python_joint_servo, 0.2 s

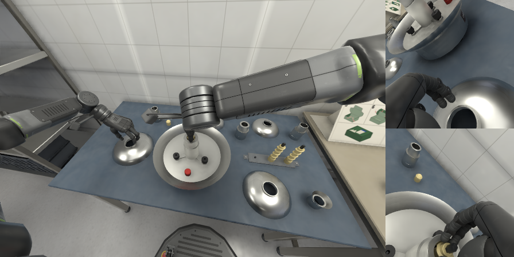R joints 127 8 -105 111 74 -69 95, 432 83 208, -1 1 -100, 97 24 -1, 19, tips 15 30 124, 23 63 125, 6 64 124, -10 43 56, -22 42 51. L joints 100 68 -108 74 135 -74 -96, 472 403 69, 0 -2 -100, 0 100 -2, 58, tips 15 -11 125, 24 -83 126, 6 -84 125, -10 -40 66, -22 -39 59. Torso joints 194. Base. Head 10 39. Camera 150 18 557, 66 13 -74, 17 -98 -2
right.servo_j([2.210, 0.139, -1.841, 1.936, 1.300, -1.202, 1.660])
right.gripper.move(0.019)
right.move_thumb(0.015, 0.030, 0.124)
right.move_index(0.023, 0.063, 0.125)
right.move_middle(0.006, 0.064, 0.124)
right.move_ring(-0.010, 0.043, 0.056)
right.move_little(-0.022, 0.042, 0.051)
left.servo_j([1.746, 1.180, -1.887, 1.294, 2.355, -1.297, -1.671])
left.gripper.move(0.058)
left.move_thumb(0.015, -0.011, 0.125)
left.move_index(0.024, -0.083, 0.126)
left.move_middle(0.006, -0.084, 0.125)
left.move_ring(-0.010, -0.040, 0.066)
left.move_little(-0.022, -0.039, 0.059)
torso.move(0.194)
base.move(0.000, 0.000, 0.000)
head.move(0.175, 0.682)

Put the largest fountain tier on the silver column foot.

right.servo_j([2.210, 0.139, -1.842, 1.936, 1.299, -1.202, 1.661])
right.gripper.move(0.004)
right.move_thumb(0.016, 0.040, 0.122)
right.move_index(0.023, 0.058, 0.123)
right.move_middle(0.006, 0.060, 0.123)
right.move_ring(-0.011, 0.042, 0.056)
left.servo_j([1.738, 1.178, -1.886, 1.291, 2.356, -1.292, -1.677])
left.move_thumb(0.015, -0.010, 0.125)
left.move_ring(-0.010, -0.040, 0.065)
left.move_little(-0.022, -0.039, 0.060)
